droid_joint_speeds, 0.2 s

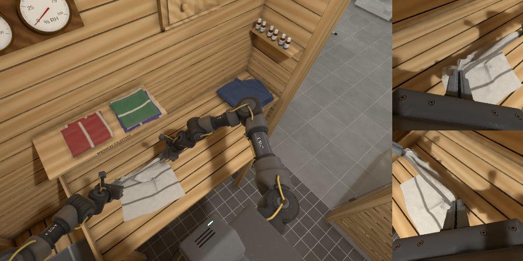R joints 89 41 -112 103 -30 -11 -85, 596 -167 155, 39 47 -79, 77 -64 0, 2. L joints 93 26 -119 98 -25 -14 -74, 613 76 155, 40 -47 -79, -76 -65 0, 3. Torso joints 805. Base. Camera 122 47 1189, 39 -37 -85, -66 -75 2

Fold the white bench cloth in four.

[-0.10, 0.04, -0.01, 0.33, 0.00, -0.46, 0.19, 1.00, -0.07, 0.06, -0.04, 0.03, 0.11, 0.05, -0.22, 1.00, 0.000, 0.000, 0.000, 0.00]
